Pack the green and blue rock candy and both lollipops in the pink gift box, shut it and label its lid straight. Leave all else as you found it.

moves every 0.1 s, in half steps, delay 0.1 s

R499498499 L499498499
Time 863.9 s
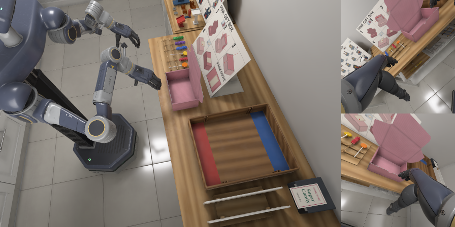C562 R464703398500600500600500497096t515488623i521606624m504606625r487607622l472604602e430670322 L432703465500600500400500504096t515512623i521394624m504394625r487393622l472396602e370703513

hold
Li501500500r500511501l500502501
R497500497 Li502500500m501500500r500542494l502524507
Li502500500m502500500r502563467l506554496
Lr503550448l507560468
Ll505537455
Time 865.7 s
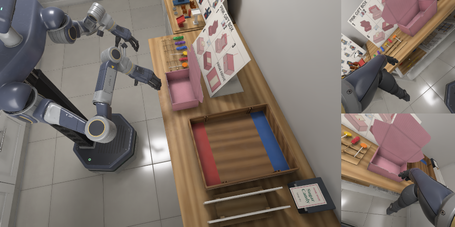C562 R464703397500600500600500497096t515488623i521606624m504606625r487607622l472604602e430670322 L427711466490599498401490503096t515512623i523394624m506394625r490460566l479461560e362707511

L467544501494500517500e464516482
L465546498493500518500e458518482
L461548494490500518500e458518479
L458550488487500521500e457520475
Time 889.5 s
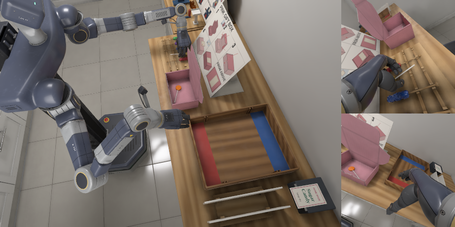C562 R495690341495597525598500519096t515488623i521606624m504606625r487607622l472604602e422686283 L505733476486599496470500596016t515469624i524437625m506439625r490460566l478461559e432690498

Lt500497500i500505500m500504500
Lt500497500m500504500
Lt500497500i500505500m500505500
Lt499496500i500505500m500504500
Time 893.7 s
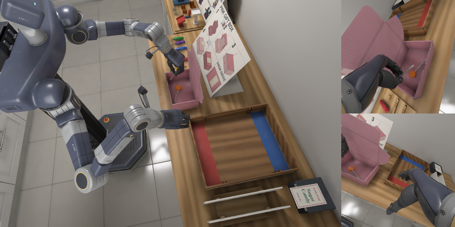C562 R495690341495597525598500519096t515488623i521606624m504606625r487607622l472604602e422686283 L500712414499600504410498544000t515462624i524448625m507448625r490458556l478458551e441691483

L516520413503472494500e538484421
L514542434501478496500
L509564466501488499500
L503576492501496499500
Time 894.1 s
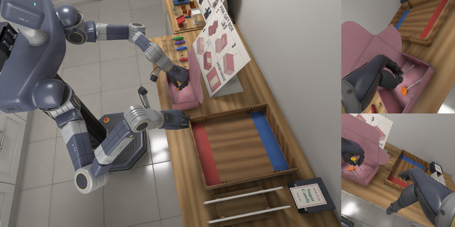C562 R495690341495597526598500519096t515488623i521606624m504606625r487607622l472604602e422686283 L504718397501600506403499526000t515462624i524448625m507448625r490458556l478458551e446691469

L501568501
L500556503
L499544501e491516503
L499534501
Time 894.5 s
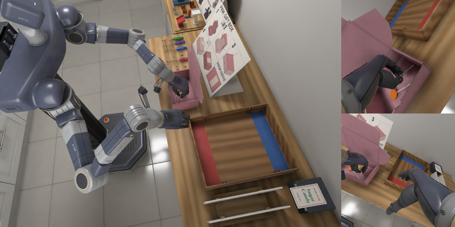C562 R495690341495597525598500519096t515488623i521606624m504606625r487607622l472604602e422686283 L505733397501600507403499525000t515462624i524448625m507448625r490458556l478458551e444697469

L497518503
L497504503
hold
hold
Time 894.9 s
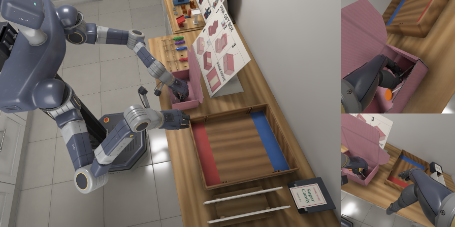C562 R495690341495597526598500519096t515488623i521606624m504606625r487607622l472604602e422686283 L505736397501600507403500525000t515462624i524448625m507448625r490458556l478458551e443698470

hold
hold
L500498503
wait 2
L497498503
hold
Lt500493498i499503499m499505498r500499500
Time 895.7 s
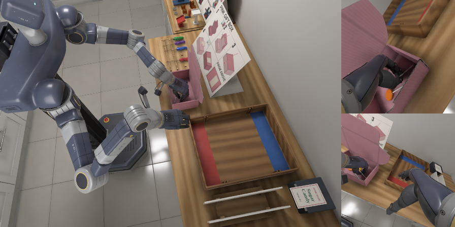C562 R495690341495597526598500519096t515488623i521606624m504606625r487607622l472604602e422686283 L505736397501600507403500525000t515462624i524448625m507448625r490458556l478458551e443698470

Lt500498499i500501499m500502499
Lt500501500i500499500m500499500r500501500
Lt500502500i500498500m500497500r500501500
Lt500503500i500496500m500496500
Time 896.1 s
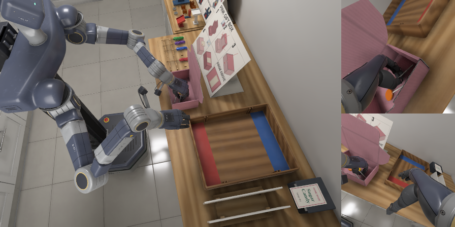C562 R495690341495597526598500519096t515488623i521606624m504606625r487607622l472604602e422686283 L505736397501600507403500525003t515464624i524447625m507446626r490459556l478458551e443698470

Lt500504500i500495500m500496500
Lt500507500i500490500m500491500r500501502l500502504
Lt500504500r500501506l500501503
Lr500501505l501502506
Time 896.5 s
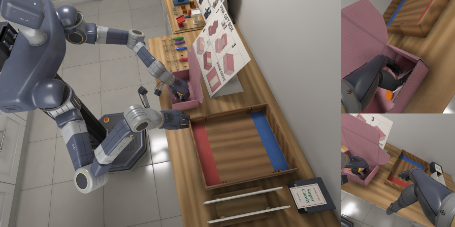C562 R495690341495597526598500519096t515488623i521606624m504606625r487607622l472604602e422686283 L505736397501600507403500525017t515470624i524438625m507438625r490460559l478460553e443698470

Lt500501500l501500503
L499494501r500499504l500500503
L497474500r500500504l500500502
L496448499r500500503
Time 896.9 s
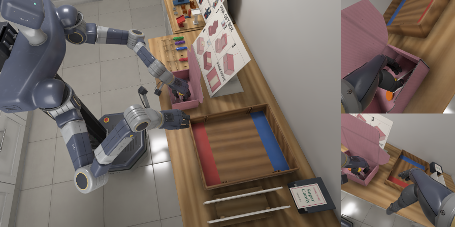C562 R495690341495597526598500519096t515488623i521606624m504606625r487607622l472604602e422686283 L505734397502600507403500525020t515471624i524436625m507436626r490459564l478460558e444697470

L496428499r500500502l500500501
L497418500t500505500i500496500m500495500r500500501l500500501e518458496
L493420515500504500500e514458512
L488428537500510500500
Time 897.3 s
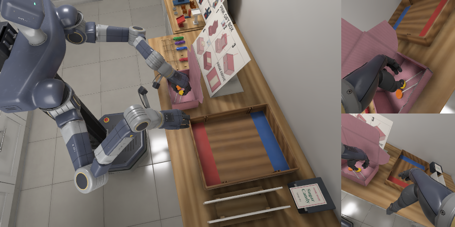C562 R495690341495597526598500519096t515488623i521606624m504606625r487607622l472604602e422686283 L504717398502600507403500526027t515474624i524433625m507432625r490460566l478460559e447689470

L482454568500520503500l501501501
L476480593500526503500i500499500
L476494604500528503500
L476498604499530504500e445518581
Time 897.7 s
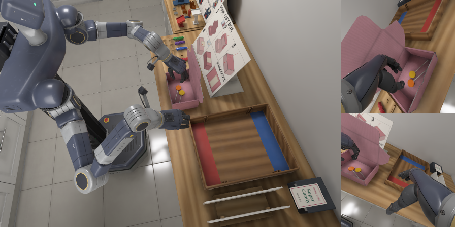C562 R495690341495597526598500519096t515488623i521606624m504606625r487607622l472604602e422686283 L500711416502600507410499543029t515475624i524431625m507431626r490460566l479461560e440691486

L474498603499530504500e442514575
L474498603500530503500e441516565
L474498603500530503500e444514554
L474498603500530503500e445508547
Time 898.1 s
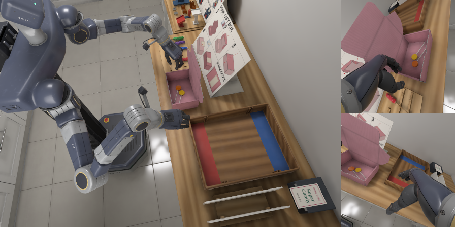C562 R495690341495597526598500519096t515488623i521606624m504606625r487607622l472604602e422686283 L495711438501600506422497562030t515476624i524431625m507431626r490460566l479461560e426695501

L478500604501530504500
L484500604501532504500
L498504602500534503500
L515508599500538503500
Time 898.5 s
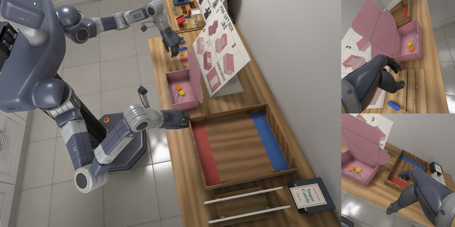C562 R495690341495597526598500519096t515488623i521606624m504606625r487607622l472604602e422686283 L492711461500600505439496579030t515476624i524431625m507431626r490460566l479461560e417696508

L535512594501540504500
L551516584501540504500
L552514572500536503500
L548514562501532501500
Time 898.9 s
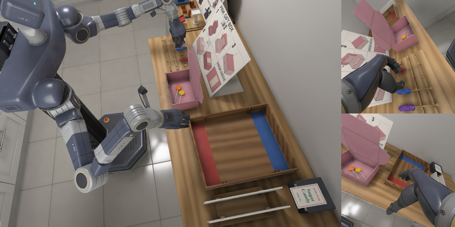C562 R495690341495597525598500519096t515488623i521606624m504606625r487607622l472604602e422686283 L502714480499600505465495594030t515476624i524431625m507431626r490460566l479461560e425687506

L543512553501528501500
L533508543501522501500
L521506530500514500500
L508504514501506499500
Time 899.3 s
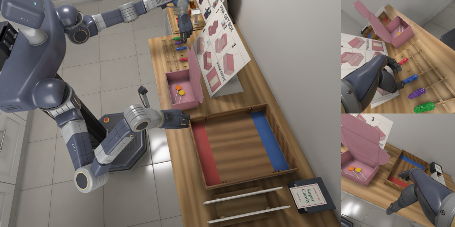C562 R495690341495597525598500519096t515488623i521606624m504606625r487607622l472604602e422686283 L510717489498600504482495598030t515476624i524431625m507431626r490460566l479461560e437676498

hold
hold
hold
hold
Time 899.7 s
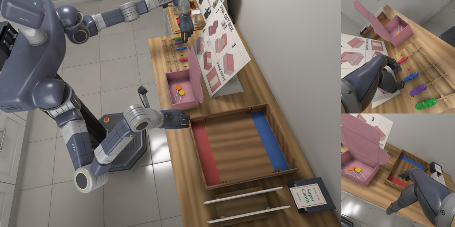C562 R495690341495597525598500519096t515488623i521606624m504606625r487607622l472604602e422686283 L511717490499600505482495598030t515476624i524431625m507431626r490460566l479461560e437675498

hold
hold
L496500499
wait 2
L486516497500504500500
L475534494500506500500
